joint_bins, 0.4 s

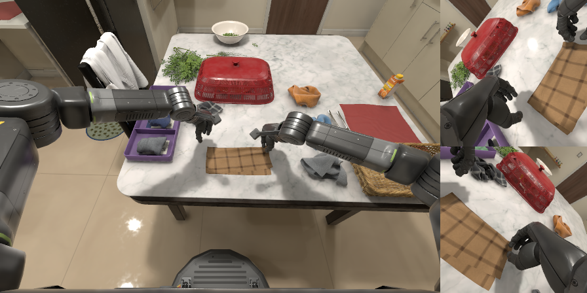R joints 61 43 -80 99 39 -62 57, 508 -173 60, -7 -1 -100, 99 12 -7, 9, tips 16 37 123, 21 60 124, 4 62 125, -12 63 122, -28 65 109. L joints 86 24 -109 83 65 -46 48, 544 61 85, -13 5 -99, -90 42 14, 34, tips 15 -22 124, 21 -72 126, 4 -72 125, -13 -72 121, -28 -73 110. Torso joints 319. Base. Head 0 52. Camera 80 -1 641, 60 0 -80, 0 -100 0

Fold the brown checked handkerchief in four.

118 129 127 139 105 128 144 48 128 127 128 128 128 128 128 129 129 128 129 128 128 129 128 128 128 128 128 128 128 128 90 128 128 128 128 128 128 128 128 128 128 128 128 128 128 128 128 128 128 128 128 128
